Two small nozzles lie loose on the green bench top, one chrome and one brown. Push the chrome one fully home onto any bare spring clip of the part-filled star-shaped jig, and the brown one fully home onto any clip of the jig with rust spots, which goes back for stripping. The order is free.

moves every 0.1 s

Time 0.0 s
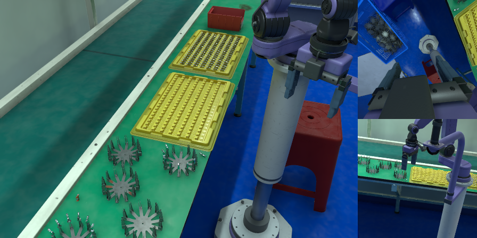C539 R574612403500600500429500570094e562515457

R500500500500500500460
R492502499500502501460
R480506497500504502460
R467510494500506503500
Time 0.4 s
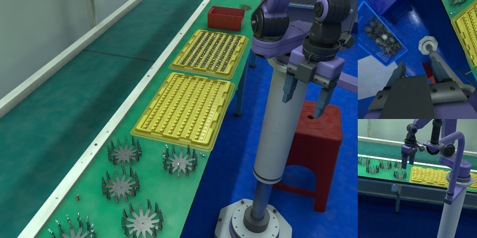C539 R568613402498600500432499573055e562515456

R457512492499506504460
R451513492499507504460
R447513492499507504460
R446513491499507504460
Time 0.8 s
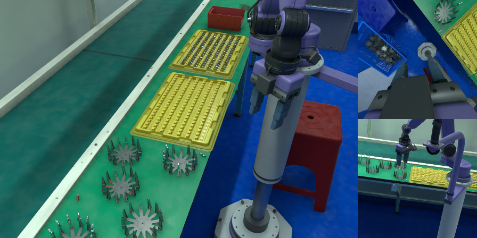C539 R546619399493600500440496580043e557517450

R446514491499507504500
R445514491499507505485
R445514491499507505500
R446514491498507504500
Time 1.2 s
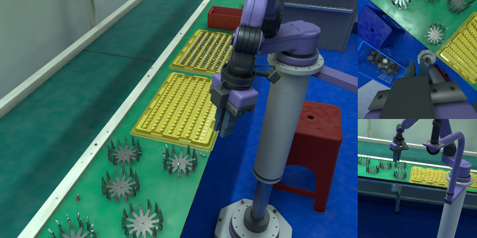C539 R522626395487599500450494586013e548521441

R446514491498507504500
R446514491498507505500
R446514490498508505500
R446515490498508504500
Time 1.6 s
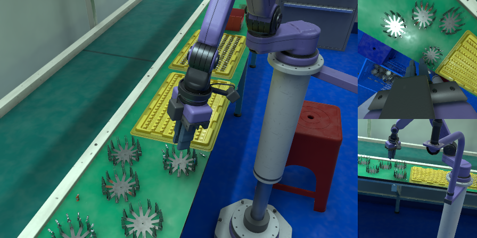C539 R498632391481598499461493592013e536529434

R446515491498507504500
R446515491498507505500
R447516490498507505500
R447517490498507504500
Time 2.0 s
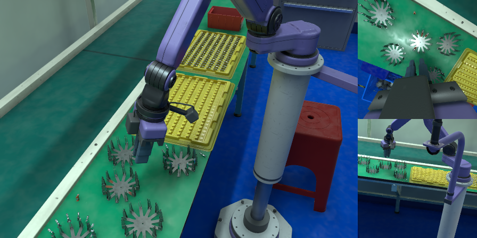C539 R474639387475597499471494596013e523539429

R447517490498507504500
R448518490497506504500
R449519490497506504500
R450521491497507505500
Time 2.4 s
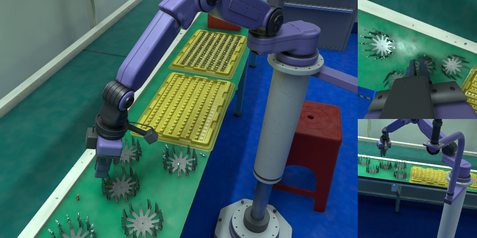C539 R451648384470595499481496598013e511555424

R454522491497507505500
R461522492497507504500
R471521493497506504500
R483517495498504503500
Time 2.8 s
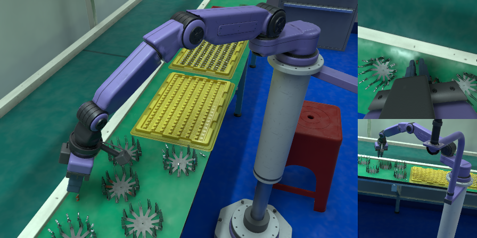C539 R436657381465593498491499600013e504575422

R492512497498503502500
R497507498
hold
R501500499500500501500
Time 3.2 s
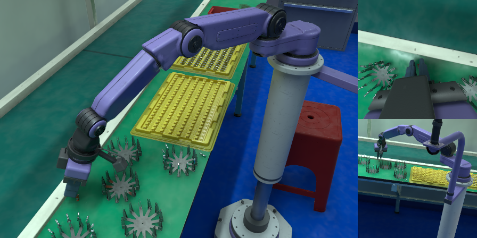C539 R434660381463593498493500600013e503579421

R500500500
hold
R500504500
R501510499
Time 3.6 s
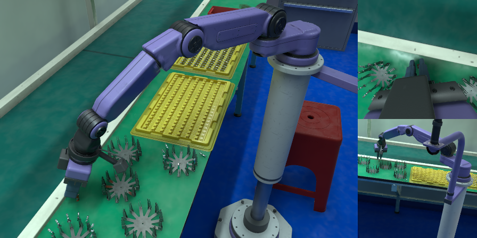C539 R435661381463593498493500600013e503579421

R501512500
R501510500
R500508500
R500505500
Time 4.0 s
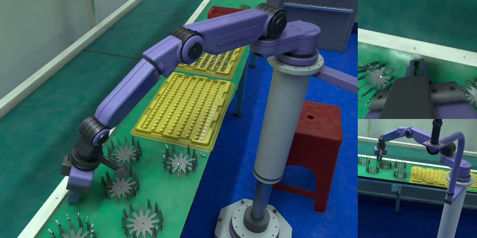C539 R435665380463593498493500600013e503583420

R499502500
hold
hold
R500500501500500500487
hold
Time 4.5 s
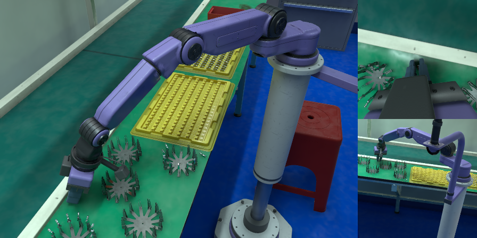C539 R435666380463593498493500600013e503583420

hold
hold
hold
hold
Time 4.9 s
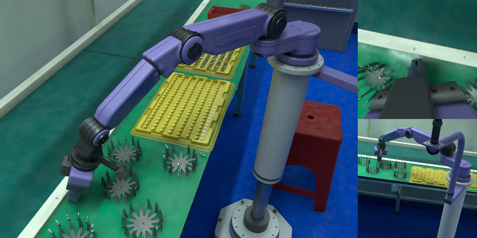C539 R435666381463593498493500600004e503583420

R502493500500501500500
R506485501499503500500e502484503
R513480502498507500500
R521480503497512500500
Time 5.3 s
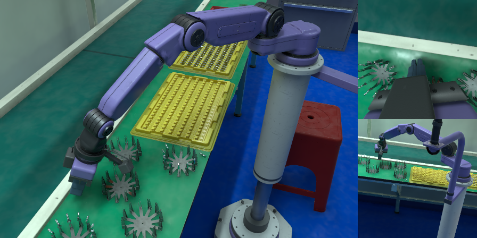C539 R439659381462593499501502600004e504576421

R529482503496515500500
R533486505495517500500
R535490506494517501500
R537493505495517501500
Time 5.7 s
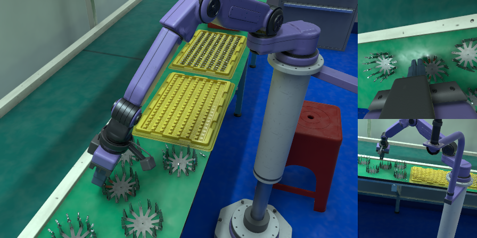C539 R454653383461592500526511596004e511560422

R537496505495518501500
R534498505495518501500
R528501505495517500500
R522504504495515500500
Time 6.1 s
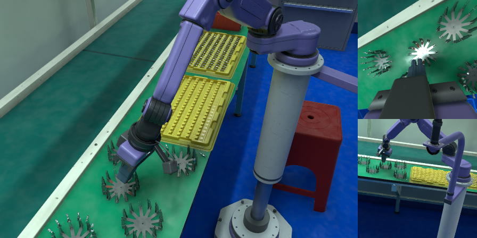C539 R468653385460592504549518585004e518552420

R514506503496511501500
R508506501498507500500
R504504500499503500500
hold
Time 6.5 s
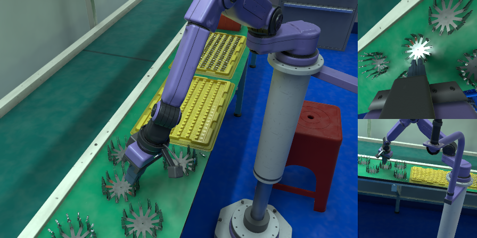C539 R471655386460592504556521580004e520552419

hold
hold
R500501500499502499500
R500502500499504499500
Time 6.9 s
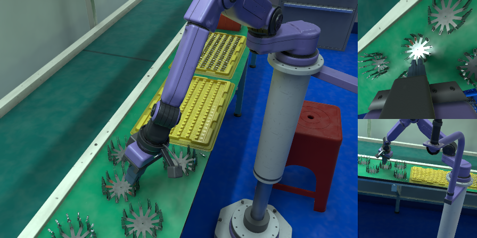C539 R471655386461592504558521578004e520552419

R500503500
R500504500
R499503500
R499503499
